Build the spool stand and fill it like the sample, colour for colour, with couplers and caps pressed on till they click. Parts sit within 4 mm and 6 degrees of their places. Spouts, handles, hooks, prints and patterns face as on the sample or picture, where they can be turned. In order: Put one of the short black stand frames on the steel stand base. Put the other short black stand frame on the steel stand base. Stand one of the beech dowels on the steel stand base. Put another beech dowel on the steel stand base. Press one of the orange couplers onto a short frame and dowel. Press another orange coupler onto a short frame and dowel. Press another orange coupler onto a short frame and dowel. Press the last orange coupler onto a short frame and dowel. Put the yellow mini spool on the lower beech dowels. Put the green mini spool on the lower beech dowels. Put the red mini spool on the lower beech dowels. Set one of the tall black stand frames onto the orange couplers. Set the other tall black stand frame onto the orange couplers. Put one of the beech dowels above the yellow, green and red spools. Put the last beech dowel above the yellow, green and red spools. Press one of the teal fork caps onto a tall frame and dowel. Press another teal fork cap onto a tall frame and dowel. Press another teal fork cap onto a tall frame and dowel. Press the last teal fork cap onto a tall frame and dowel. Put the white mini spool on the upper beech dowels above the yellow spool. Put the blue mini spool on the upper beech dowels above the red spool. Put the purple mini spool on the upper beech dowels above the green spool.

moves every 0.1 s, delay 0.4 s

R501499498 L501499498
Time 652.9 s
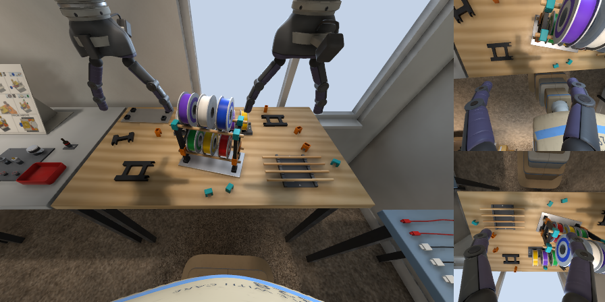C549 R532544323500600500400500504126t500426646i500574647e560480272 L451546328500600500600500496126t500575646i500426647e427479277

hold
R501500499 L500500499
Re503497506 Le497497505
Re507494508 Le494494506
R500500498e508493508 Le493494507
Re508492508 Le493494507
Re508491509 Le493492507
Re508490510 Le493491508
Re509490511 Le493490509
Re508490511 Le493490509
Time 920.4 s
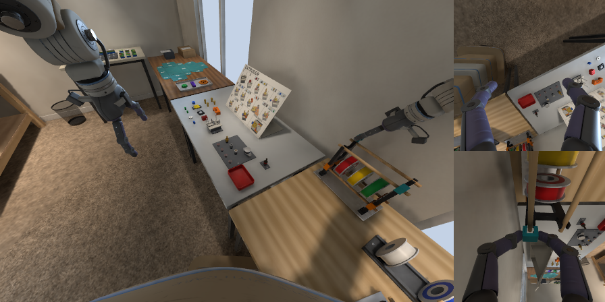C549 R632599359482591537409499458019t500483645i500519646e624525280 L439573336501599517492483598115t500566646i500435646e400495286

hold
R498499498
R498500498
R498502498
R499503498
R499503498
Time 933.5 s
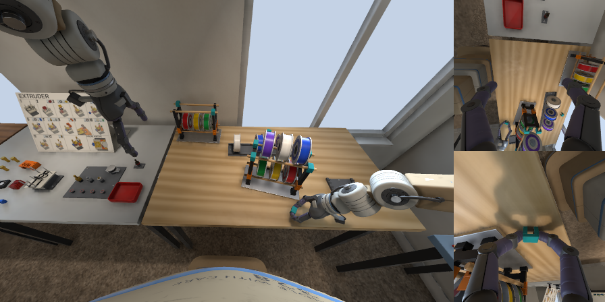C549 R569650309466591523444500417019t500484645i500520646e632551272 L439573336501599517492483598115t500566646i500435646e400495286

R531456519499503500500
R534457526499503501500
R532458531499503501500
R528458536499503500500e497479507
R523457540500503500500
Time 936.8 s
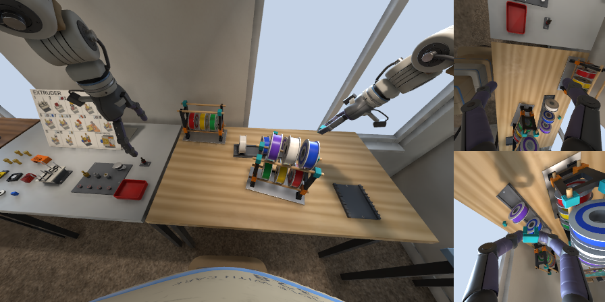C549 R592589361469591527430498429019t500484645i500520646e617520286 L439573336501599517492483598115t500566646i500435646e400495286

B519501574
B520501578
B520501579
R499498498 B520501576
B519501573
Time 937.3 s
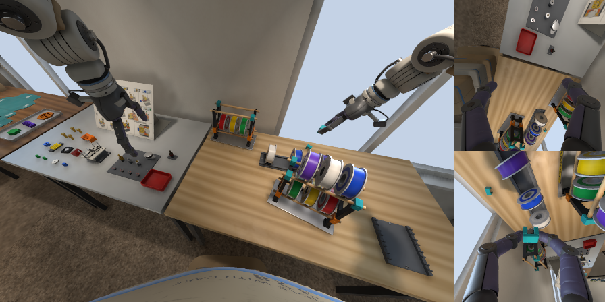C549 R592589360470591527430498429019t500484645i500520646e615520290 L439573336501599517492483598115t500566646i500435646e398495284

Rt500532482i500451467 B517500567
B516500564
B515501555
B513501548
B509500537
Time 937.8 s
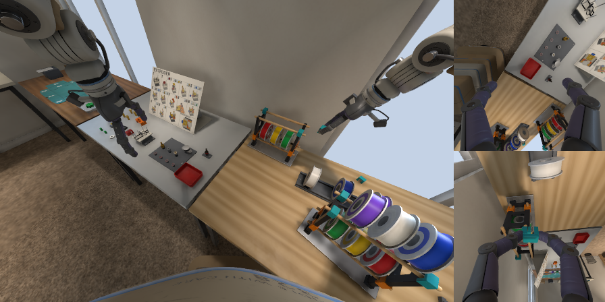C549 R592589360470591527430498429019t500484645i500520646e617520285 L439573336501599517492483598115t500566646i500435646e400495285

B506500526
B504500515
hold
hold
hold
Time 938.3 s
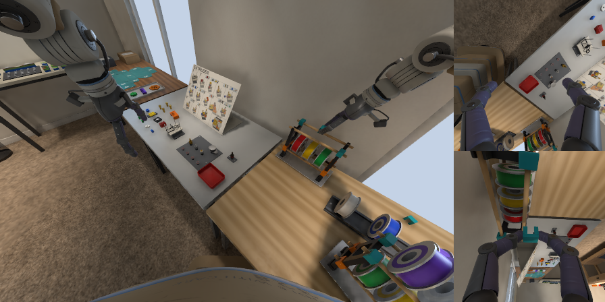C549 R592589360470591527430498429019t500484645i500520646e617520285 L439573336501599517492483598115t500566646i500435646e400495285

hold
hold
R496499504500501500500
R492500511500502500500
R486502521501504499500
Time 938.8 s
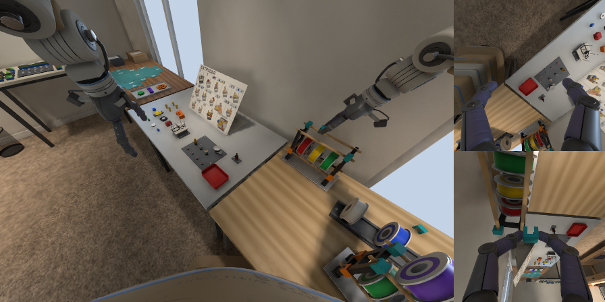C549 R592589360470591527430498429019t500484645i500520646e617520286 L439573336501599517492483598115t500566646i500435646e400495286

R481505529501505499500
R480510529501506499500
R483513524501507499500
R490514514501505499500
R496513504
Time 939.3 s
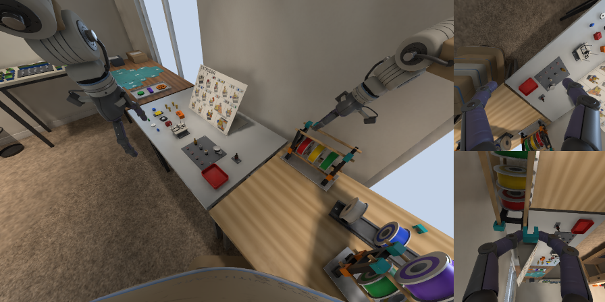C549 R587591370471591529426498432019t500484645i500520646e606522294 L439573336501599517492483598115t500566646i500435646e400495286

R500507498
R500501497501501500500
hold
hold
hold
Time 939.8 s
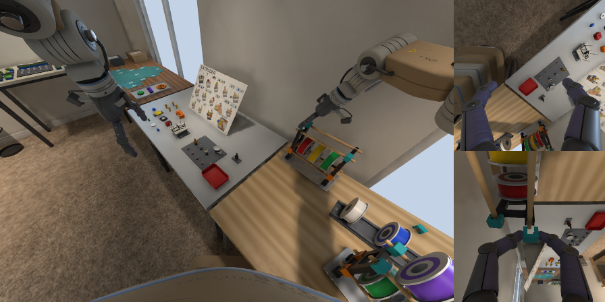C549 R582598377474592531422499437019t500484645i500520646e597527299 L439573336501599517492483598115t500566646i500435646e400495285

hold
R501502498500499500500
R502505498
R501504497
hold
hold
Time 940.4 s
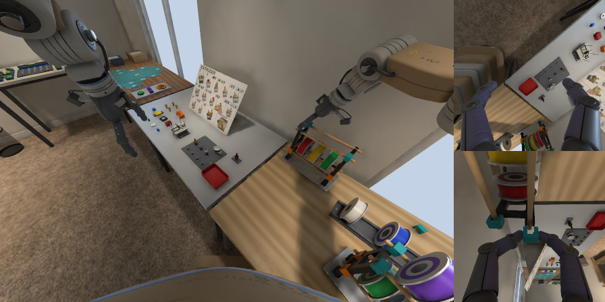C549 R582598377475591532422500438019t500484645i500520646e598527299 L439573336501599517492483598115t500566646i500435646e400495285

R499498497
hold
hold
hold
R499498497
hold
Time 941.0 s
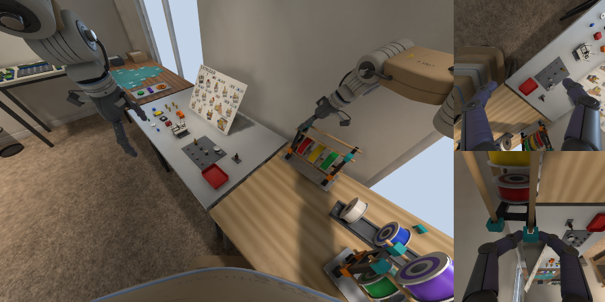C549 R583599377474591531422500437019t500484645i500520646e598528299 L439573336501599517492483598115t500566646i500435646e400495285

hold
R499499497
Ri500451466
R499500496500500501500
R499501496
R500502497
R500503497
R499503497
R499503497
R500505497499500500500
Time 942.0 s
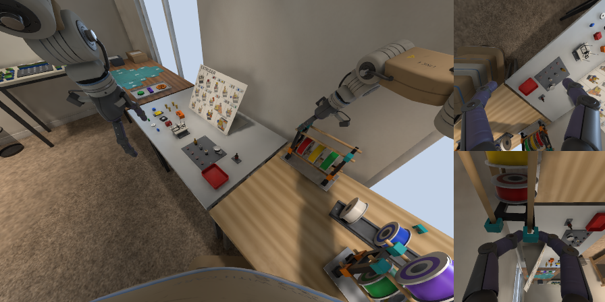C549 R582600377474591531422499437019t500484645i500520646e598528299 L439573336501599517492483598115t500566646i500435646e400495285

R500505498
R499504498
R499503497
R499502497
hold
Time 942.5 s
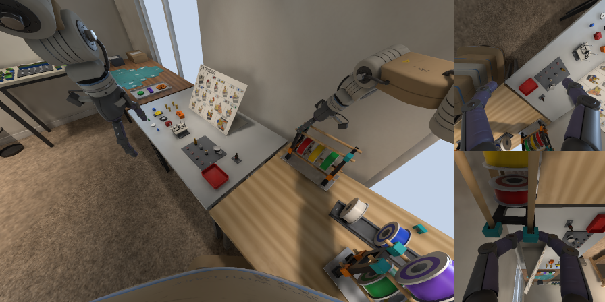C549 R582603377474591531422498437019t500484645i500520646e598530299 L439573336501599517492483598115t500566646i500435646e400495285

hold
hold
R500503496
R501507496
R501509495
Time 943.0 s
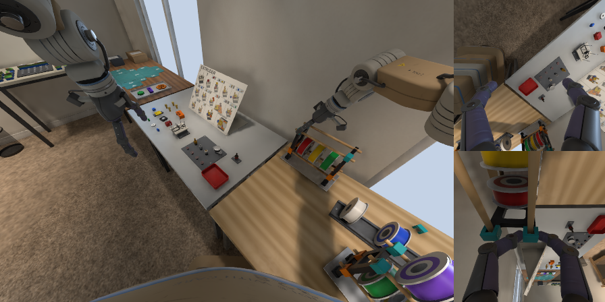C549 R582604377474591531422499437019t500484645i500520646e597531299 L439573336501599517492483598115t500566646i500435646e400495285

R501510495
R501510496
Rt500533480i500452468
hold
hold
R500504497t500518492i500472488
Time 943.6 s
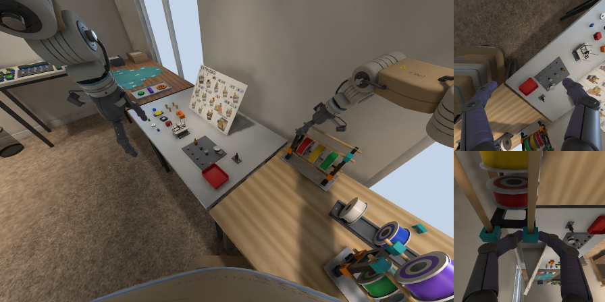C548 R583605378473591532422499437019t500484645i500520645e599532300 L439573336501599517492483598115t500566646i500435646e401495286

R499499498t500499500i500499500
R499498498t500498500i500502500
Rt500497500i500503500
Rt500489500i500510500
R499497497t500483501i500515501
R499492497t500487501i500510501
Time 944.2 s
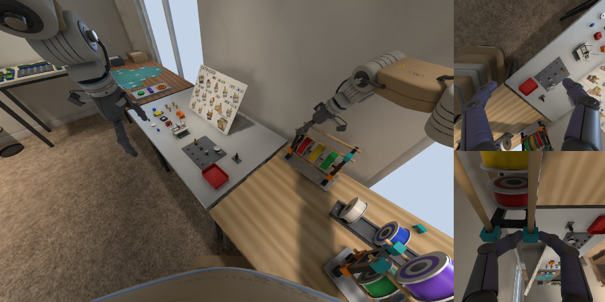C549 R583605377473591531422499437021t500483645i500520646e597532300 L439573336501599517492483598115t500566646i500435646e400495286

R501486496i500504500
R506479492499503500500t500499500
R513475486498507501500
R526477477495515502500
R538485470491522502500
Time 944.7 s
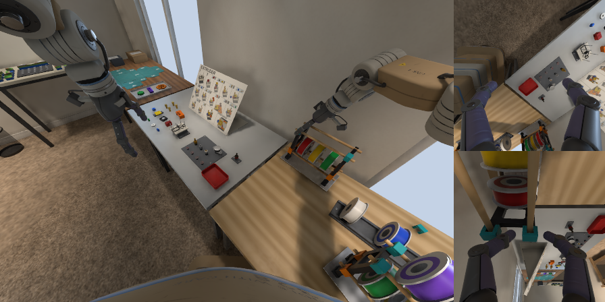C549 R582604377474591531422499437051t500466646i500534647e597531299 L439573336501599517492483598115t500566646i500435646e400495285

R545493466490525501500
R546498464491525501500
R547501463492524501500e529494476
R548503463493524501500e526493476
R546506462493525500500e523499477
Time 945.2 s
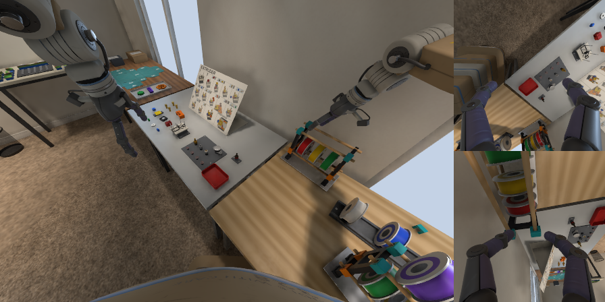C549 R594593369478593529410493456052t500465646i500534646e608524293 L439573336501599517492483598115t500566646i500435646e400495285

R545509462494525500500e521504479
R544513462494524500500
R541516462495523499500
R540521460495523498500
R537523461496523498500
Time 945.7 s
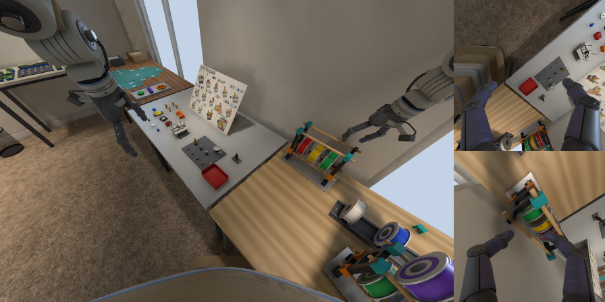C549 R620595349489597523401488503052t500465646i500534646e625522279 L439573336501599517492483598115t500566646i500435646e400495286

R537525461496523498500
R536525462497522498500
R536527462498523497500
R534527463498523497500
R534528463499523497500
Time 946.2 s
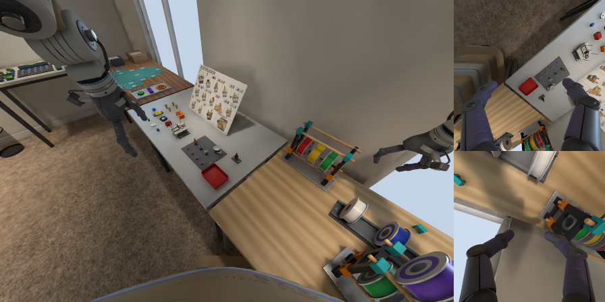C549 R646607326500599517414492551052t500465646i500534646e638530262 L439573336501599517492483598115t500566646i500435646e400495286

R534529463499524496500
R532530465500524495500
R529530469500523495500
R522529475501519496500
R514526483501512497500
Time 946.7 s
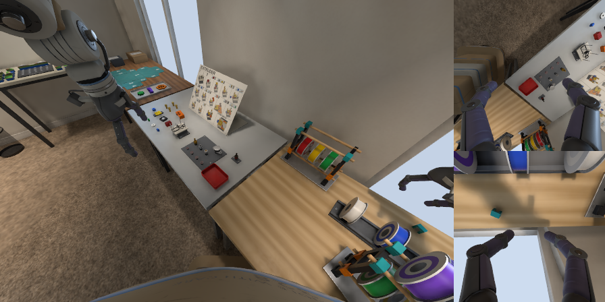C549 R666624306511599510445498584052t500465646i500534646e642538250 L439573336501599517492483598115t500566646i500435646e400495286

R507520490501506498500
R503513496500502499500
R500506498
hold
R498498499501500500500
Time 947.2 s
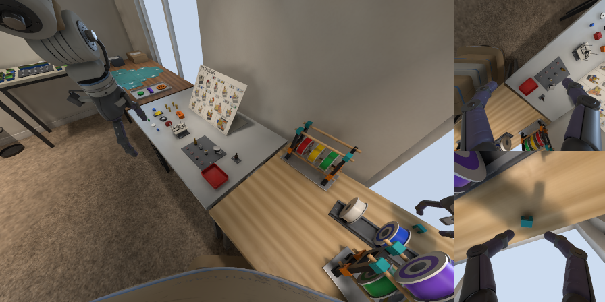C549 R679639293519598505475500597052t500465646i500534646e643542248 L439573336501599517492483598115t500566646i500435646e399495286

hold
hold
hold
hold
R499498500
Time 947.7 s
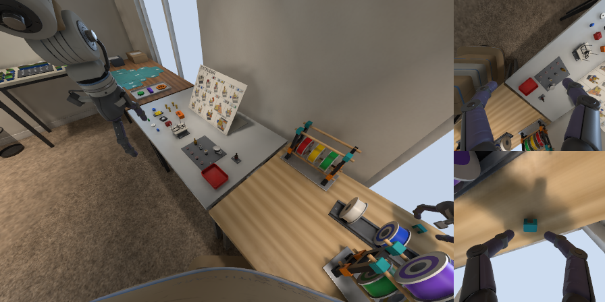C549 R680643292520598505477500597052t500465646i500534646e642544249 L439573336501599517492483598115t500566646i500435646e400495286

R499497501
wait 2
R498501499t500502500i500498500
R498505499499501500500t500505500i500495500
R499508499
R499509499t500505500i500495500
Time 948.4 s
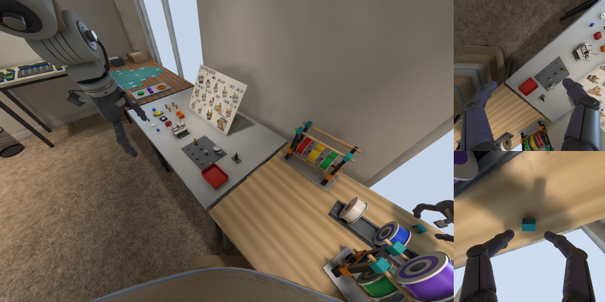C549 R680643293520598505477500597052t500465646i500534646e642544249 L439573336501599517492483598115t500566646i500435646e400495286

R498509499t500505500i500495500
R498507499i500495500
R499503499t500504500i500495500
R499500499t500504500i500495500
R499499499t500504500i500495500
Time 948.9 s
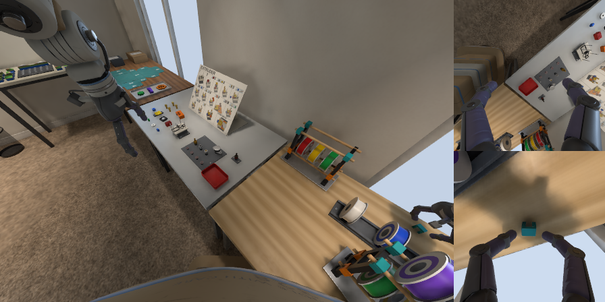C549 R679648292520598504478501597041t500471646i500528646e641546252 L439573336501599517492483598115t500566646i500435646e400495286

Rt500504500i500496500
Rt500504500i500495500
Rt500504500i500495500
Rt500506498i500490497
Rt500520491i500471485
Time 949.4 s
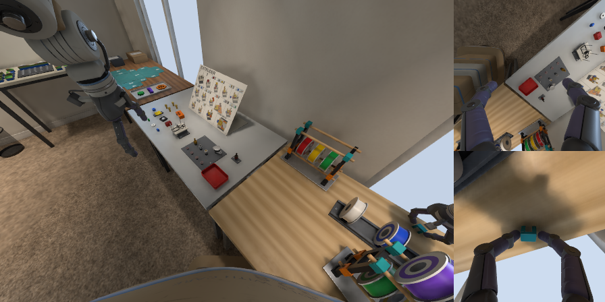C549 R679650293520598504478501597027t500478646i500521646e641547253 L439573336501599517492483598115t500566646i500435646e400495286

Rt500531483i500456471
Rt500533480i500453467
R499497499t500534480
R499492499t500533481
R498485499500499500500
R495475503499494501500
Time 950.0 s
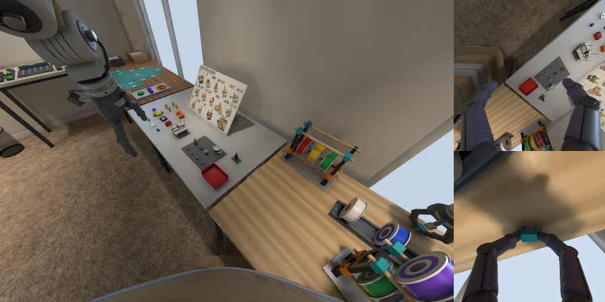C549 R679650293520598504478500597020t500482645i500518646e641547253 L439573336501599517492483598115t500566646i500435646e400495286

R490468508498488501500
R482464517498478502500
R475462524497470503500e499484508
R471464528497468503500
R468465532497468503500
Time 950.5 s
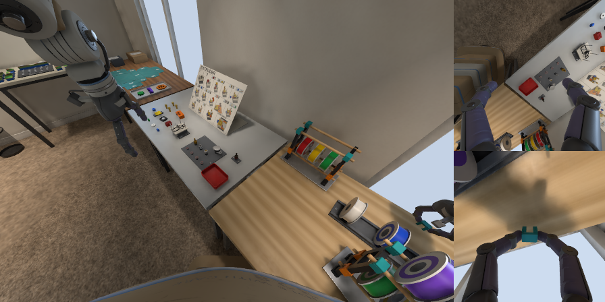C549 R677640294519598505469501595019t500482645i500518646e642543250 L439573336501599517492483598115t500566646i500435646e400495286

R466467532498468503500
R467468532499470502500
R466467534499469502500
R466468533500470502500
R466469533501470502500e482481529
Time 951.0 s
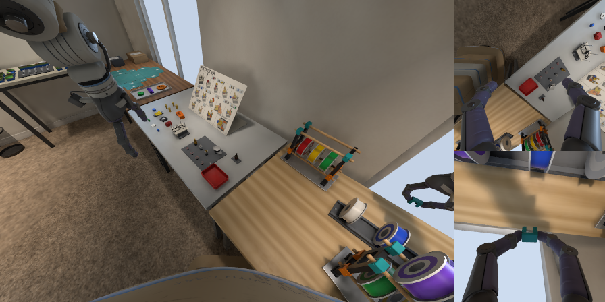C549 R664624309511599508425502566019t500482645i500518646e641537254 L439574336501599517492483598115t500566646i500435646e400495286

R467470532501469502500e478479531
R466469533502468501500
R466470534503468501500
R468474534504467501500
R471480532504466501500
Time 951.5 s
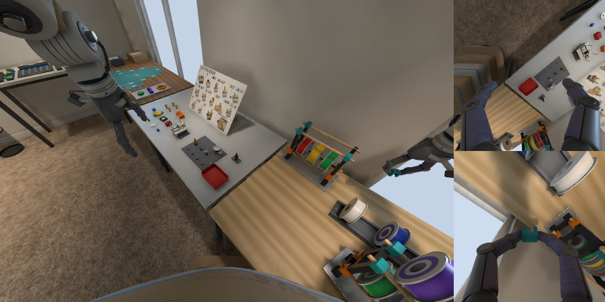C549 R645607328501599512401499513019t500482645i500518646e635528266 L439573336501599517492483598115t500566646i500435646e400495286

R478492524504471501500
R484501517504477500500
R492507508503486500500
R497510501
R499506499501499500500
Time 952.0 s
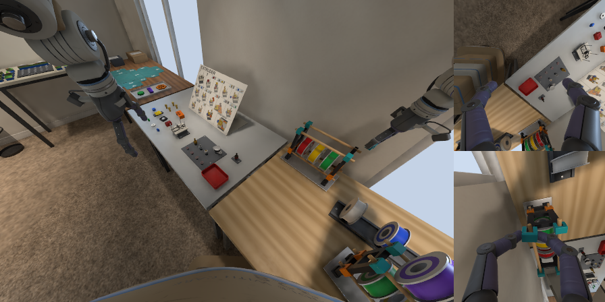C549 R629594347490598515412498452019t500482645i500518646e620520283 L439573336501599517492483598115t500566646i500435646e400495286

R499501498
hold
hold
hold
hold
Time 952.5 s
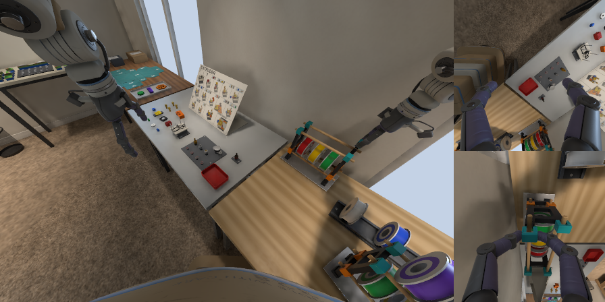C549 R626598351487598516422500437019t500482645i500518646e616522287 L439573336501599517492483598115t500566646i500435646e400495286

R498499497
R498499496
hold
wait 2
R500501498500500501500
R500504498500500502500
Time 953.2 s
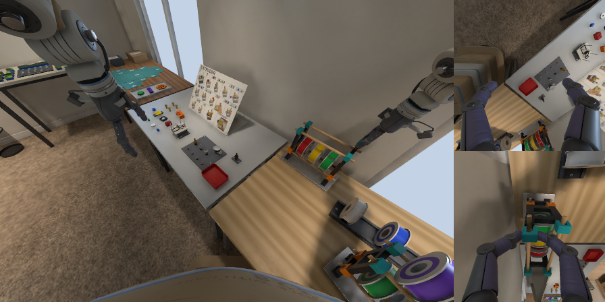C549 R626598350487598516422500437019t500482645i500518646e617522286 L439573336501599517492483598115t500566646i500435646e400495286

hold
hold
R499498498
hold
hold
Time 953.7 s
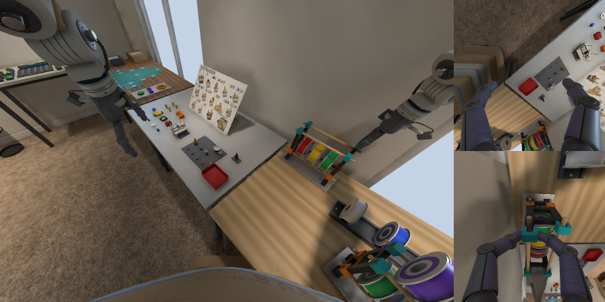C549 R626599350486598516422499437019t500482645i500518646e617523287 L439573336501599517492483598115t500566646i500435646e400495286

hold
R498500498500501500500
R498501499
R498502499
R498503498
R499504497
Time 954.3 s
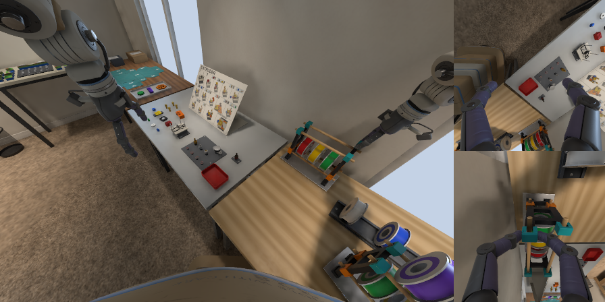C549 R626599350486598516422499437019t500482645i500518646e616523287 L439573336501599517492483598115t500566646i500435646e400495286

R499504498
R498503498500500500500
R498503498
R499503498
R499503498
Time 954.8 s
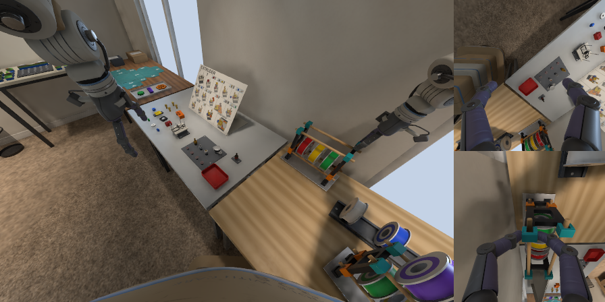C549 R626601351486598516421499438019t500482645i500518646e617524287 L439573336501599517492483598115t500566646i500435646e400495286

Rt500532482i500452466
hold
hold
R499502497
R499506496
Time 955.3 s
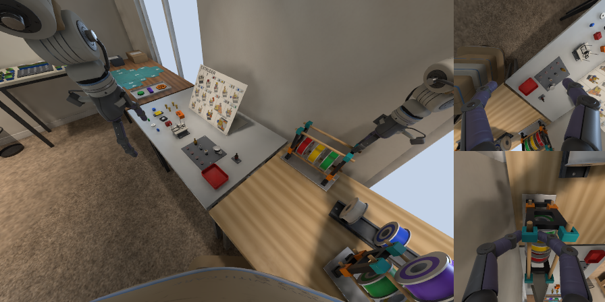C549 R626604351486598516421498438019t500482645i500518646e617526288 L439573336501599517492483598115t500566646i500435646e400495286

R499508496
R500509497
R501509498t500533481i500453468
hold
hold
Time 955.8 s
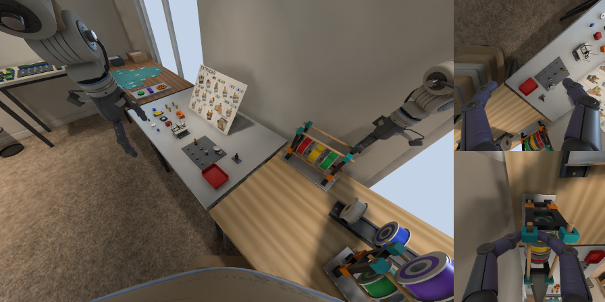C549 R626605351485598516421499438019t500482644i500518645e618526287 L439573336501599517492483598115t500566646i500435646e400495286

R500502498t500525488i500462479
R500497498t500509497i500485495
R500497499t500499500i500501500
Rt500497500i500502500
Rt500496500i500504500
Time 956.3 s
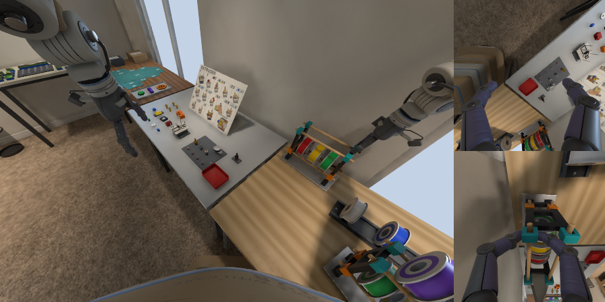C548 R626605351485598516421499438019t500483644i500518645e618527288 L439573336501599517492483598115t500566646i500435646e401495286

Rt500482500i500517500
R499496498t500471501i500531500
R499493498t500464501i500536500
R498489497t500474501i500530500
R498485497t500483500
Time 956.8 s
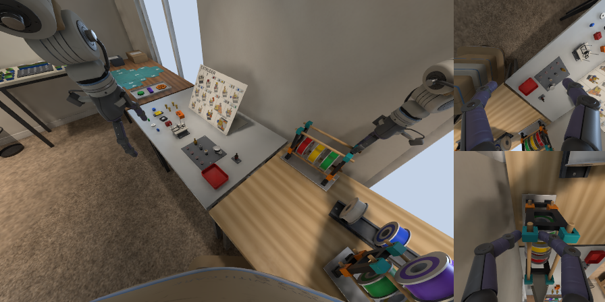C549 R626605351486598516421498438029t500478645i500523646e617526288 L439573336501599517492483598115t500566646i500435646e400495286

R499484495i500509499
R498484491499500499500i500506499
R497489486498499498500i500503499
R496495480498499498500i500500499
R496501475498499498500i500499500
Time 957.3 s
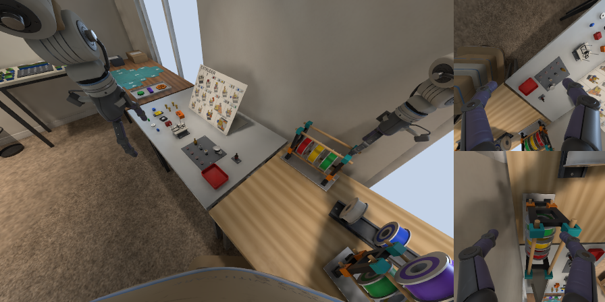C549 R626599350486598516421498438113t500435646i500564647e617523287 L439573336501599517492483598115t500566646i500435646e400495285

R495505471497499497500
R494510469497499497500
R493513467497499498500
R493515467497499498500
R493517468497499498500e512506484
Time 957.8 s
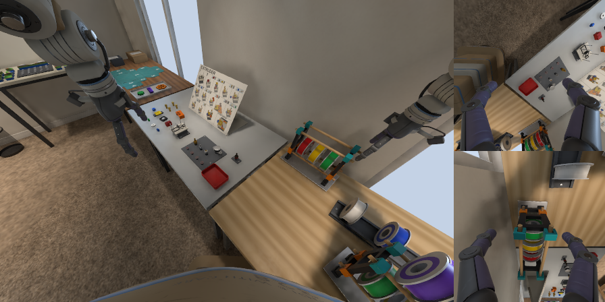C549 R625597341489599513422500437116t500434646i500566646e623520280 L439573336501599517492483598115t500566646i500435646e400495286

R494519469497499498500
R493519470497499498500
R493520471497499498500
R493521472497499498500
R494521474498499498500
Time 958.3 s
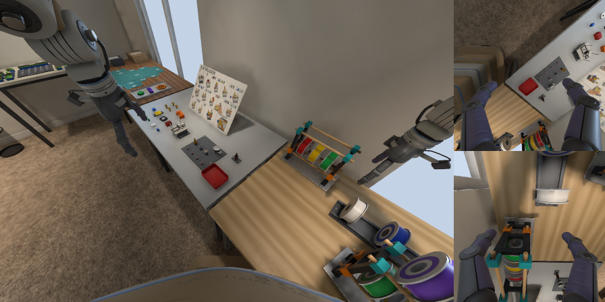C549 R622606324494600507423500436116t500434646i500566646e633524268 L439573336501599517492483598115t500566646i500435646e400495286

R495520478498499499500
R496520483498499499500
R497517488498499498500
R497514493
R498512496
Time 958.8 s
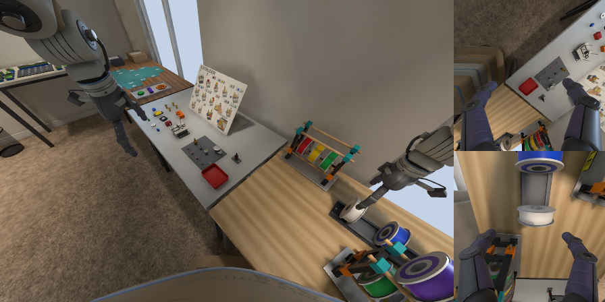C549 R619619309498600503425500434116t500434646i500566646e638529261 L439573336501599517492483598115t500566646i500435646e400495286

R499508497500500500500
R499504498
R499501499
hold
hold
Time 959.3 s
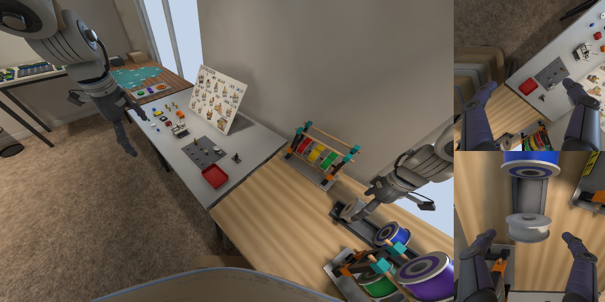C549 R618628304500600500425500434116t500434646i500566646e638534261 L439573336501599517492483598115t500566646i500435646e400495286

hold
hold
R499498500
hold
R499498500
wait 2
R499504499t500505500i500495500
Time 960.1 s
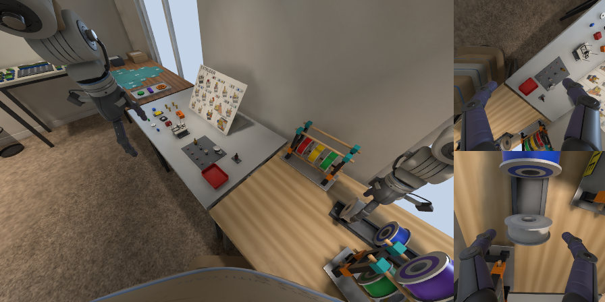C549 R618629305500600500425500434116t500434646i500566646e638534262 L439573336501599517492483598115t500566646i500435646e400495286

R499509499
R500513498i500495500
R499516498t500502499i500495500e498512505
R499515498i500495500e499513505
R500511499t500502500i500495500e499509506
R499506499t500503500i500495500e499505505
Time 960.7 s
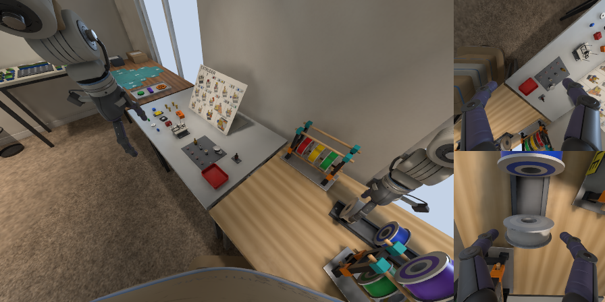C549 R618632305500600500425500434107t500438646i500561647e638535262 L439573336501599517492483598115t500566646i500435646e400495286

R499502499t500504500i500495500e499504503
Rt500504500i500494500
Rt500503500i500494500
Rt500503500i500494500
Rt500504500i500494500
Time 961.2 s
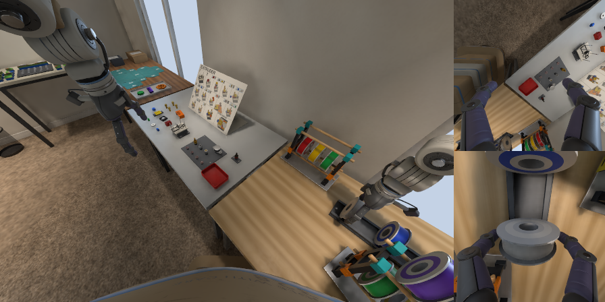C549 R618638305500600500425500434096t500442646i500554646e637539264 L439572336501599517492483598115t500566646i500435646e400495286

Rt500500501i500499500
Rt500506501i500490500
Rt500514501i500480499
Rt500519499i500473497
hold
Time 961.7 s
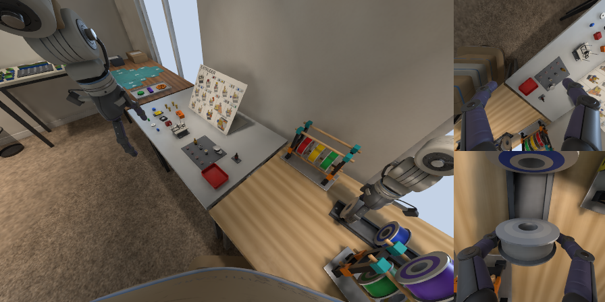C549 R618639305500600500425500434086t500446646i500548646e637539264 L439573336501599517492483598115t500566646i500435646e400495286

Rt500521499i500472496
R499497499t500520499i500471496
R499492499
R499485499
R498473501500500499500
R497461505501500498500
R495450511502500496500e496477505
